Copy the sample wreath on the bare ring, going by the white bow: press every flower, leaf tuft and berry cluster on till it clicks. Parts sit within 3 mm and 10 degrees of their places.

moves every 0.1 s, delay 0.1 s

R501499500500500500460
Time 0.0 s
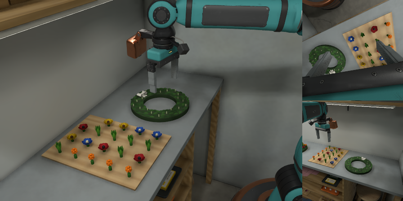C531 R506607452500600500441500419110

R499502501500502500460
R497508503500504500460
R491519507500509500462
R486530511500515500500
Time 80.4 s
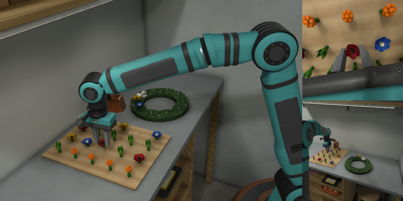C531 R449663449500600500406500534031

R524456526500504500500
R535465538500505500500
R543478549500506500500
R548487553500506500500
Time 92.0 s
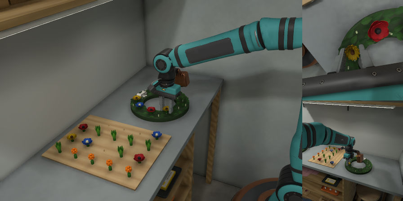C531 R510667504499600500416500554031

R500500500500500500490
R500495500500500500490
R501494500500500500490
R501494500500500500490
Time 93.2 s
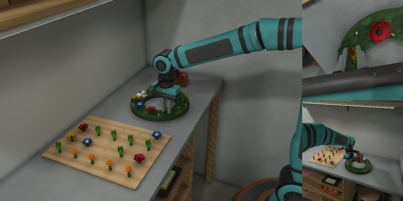C531 R510667505500600500416500554016

hold
hold
hold
hold
R501498500500500500526
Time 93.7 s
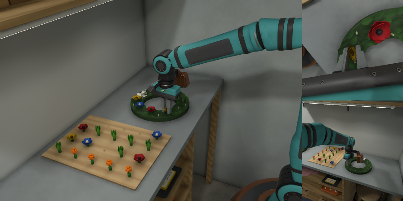C531 R510667504500600500416500554016

hold
hold
R500499499
R500496499
R500489499
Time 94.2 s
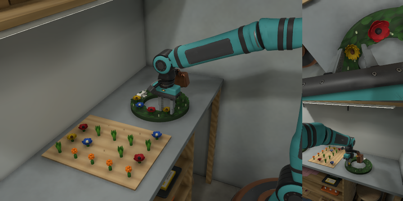C531 R510667505500600500416500554042

R500479497
R497466491500499501500
R492460480
R484464462500497500500
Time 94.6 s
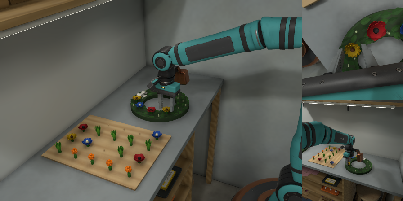C531 R509662504500600500416500554042

R478473446500495500500
R473485435500494500500
R471492430499493500503
R470496429499493500500
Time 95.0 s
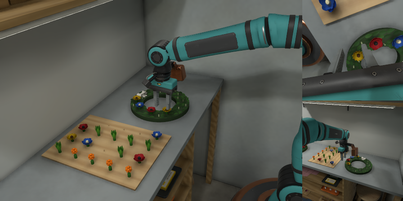C531 R504653490500600501414500551042

R470498428499493500500
R470500428499493501500
R470502427499493501500
R470505427499493501500
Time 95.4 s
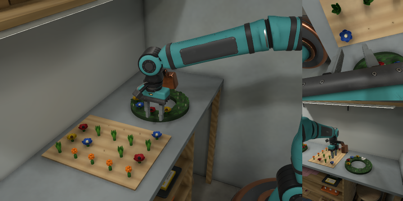C531 R496652468500600501410500544045

R470508429499493500500
R472513433499493500500
R475515440499494500500
R481515452499495500500
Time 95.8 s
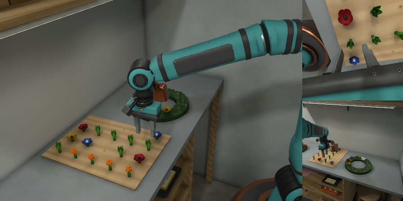C531 R488654446500600501407500538045

R487511466
R493507481
hold
hold
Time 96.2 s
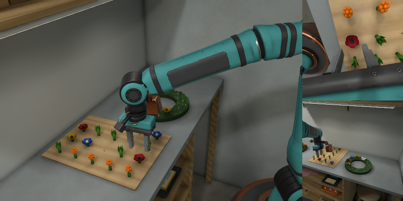C531 R483658433501600500406500534045

hold
hold
R501505499
R502512499
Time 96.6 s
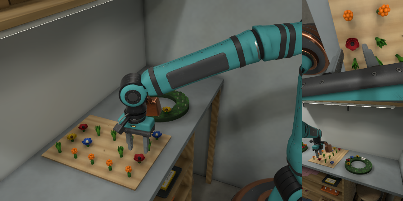C531 R483659432500600500406500534045

R502520499
R502524500
R501522500500500501500
R501517500
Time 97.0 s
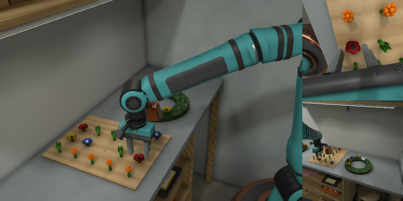C531 R483666432500600500406500534045

R501510500
hold
hold
R501500500500500500486
